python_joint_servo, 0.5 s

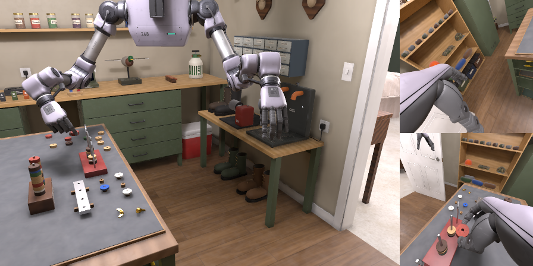R joints 4 31 104 66 -80 -14, 440 -297 174, -26 34 -90, 85 53 -4, 15, tips 15 25 124, 22 66 125, 5 44 67, -12 41 59, -27 38 54. L joints 24 25 91 25 -78 0, 592 424 254, 0 0 -100, -100 0 0, 96, tips 15 12 123, 26 -105 124, 5 -106 125, -16 -106 122, -40 -102 103. Torso joints 754. Base. Camera 1496 253 584, -93 -4 -36, -5 100 0
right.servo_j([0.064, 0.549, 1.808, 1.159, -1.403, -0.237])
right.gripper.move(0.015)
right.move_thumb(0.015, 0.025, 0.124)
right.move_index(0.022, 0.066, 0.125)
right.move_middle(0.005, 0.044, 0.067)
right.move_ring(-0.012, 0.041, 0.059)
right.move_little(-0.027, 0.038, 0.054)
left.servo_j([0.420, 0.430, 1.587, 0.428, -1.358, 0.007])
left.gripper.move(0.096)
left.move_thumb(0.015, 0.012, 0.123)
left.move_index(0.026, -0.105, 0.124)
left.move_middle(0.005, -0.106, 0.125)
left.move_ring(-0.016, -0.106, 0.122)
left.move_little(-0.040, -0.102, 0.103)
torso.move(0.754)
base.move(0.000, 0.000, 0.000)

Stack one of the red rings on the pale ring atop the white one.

right.servo_j([0.125, 0.415, 1.844, 1.024, -1.491, -0.177])
right.gripper.move(0.000)
right.move_thumb(0.015, 0.029, 0.123)
right.move_index(0.022, 0.062, 0.124)
right.move_ring(-0.011, 0.041, 0.059)
left.servo_j([0.421, 0.430, 1.586, 0.430, -1.359, 0.007])
